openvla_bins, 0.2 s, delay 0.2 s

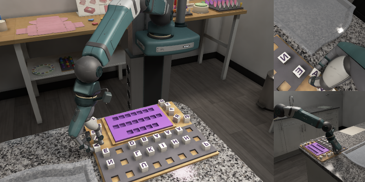R -128 167 718, 43 76 49, -78 58 -21, 10, tips 16 28 125, 15 63 126, 6 43 74. Base. Camera 561, 0 -84 -54

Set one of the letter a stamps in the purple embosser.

128 126 126 128 128 128 0 128 131 127 128 126 127 128 128 126 128 128 128
